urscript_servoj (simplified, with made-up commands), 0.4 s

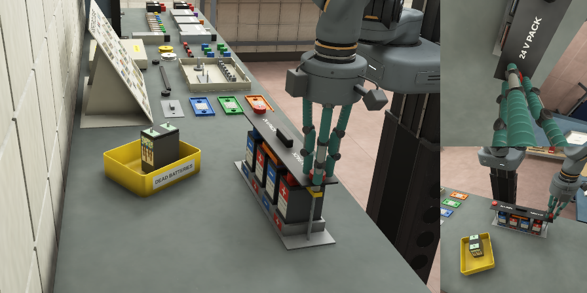R joints -41 -13 49 66 -22 77 56, 445 484 150, -1 0 -100, -40 -92 0, 25. Torso joints 852. Camera 779 1178 561, -20 -87 -45, -98 21 4
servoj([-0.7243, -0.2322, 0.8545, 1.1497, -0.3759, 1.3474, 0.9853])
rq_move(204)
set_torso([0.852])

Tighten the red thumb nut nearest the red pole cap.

servoj([-0.8053, -0.1243, 0.8356, 1.1885, -0.3633, 1.3158, 1.8510])
rq_move(216)
